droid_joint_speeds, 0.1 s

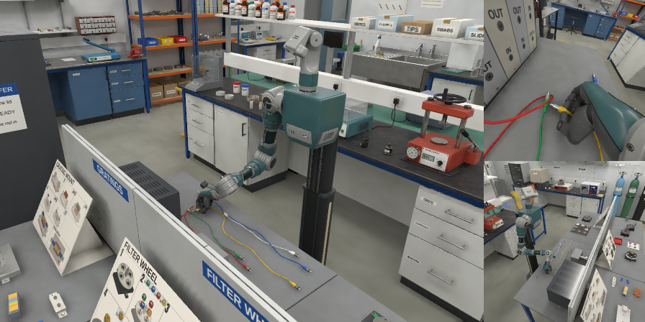R joints -8 15 -14 105 -32 -92 126, 410 -283 -5, 42 -10 -90, -22 -98 1, 0, tips 18 36 105, 19 56 107, 7 43 68, -10 40 60, -21 41 54. Torso joints 845. Base. Camera 1210 961 946, -59 -69 -42, -77 64 1

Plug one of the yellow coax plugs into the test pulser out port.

[0.00, 0.00, 0.00, 0.00, 0.00, 0.00, 0.00, 1.00, 0.000, 0.000, 0.000, 0.000, 0.000, 0.000, 0.000, 0.001, -0.023, 0.001, 0.010, -0.010, -0.003, 0.001, -0.016, 0.000, 0.000, 0.000, 0.00]
